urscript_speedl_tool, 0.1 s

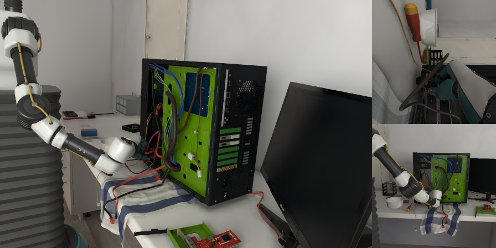R -140 393 1111, 62 56 54, -47 -29 84, 0, tips 14 38 126, 16 52 126, 6 45 63, -11 43 56, -22 42 51. Camera 1188, 1 21 98, 100 -6 0

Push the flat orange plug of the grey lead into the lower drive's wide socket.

speedl(in_tool([-0.005, 0.000, 0.001, 0.00, 0.00, 0.00]), a=5)
rq_move(255)
set_thumb([0.000, 0.000, 0.000])
set_index([0.000, 0.000, 0.000])
set_middle([0.000, 0.000, 0.000])
set_ring([0.000, 0.000, 0.000])
set_little([0.000, 0.000, 0.000])
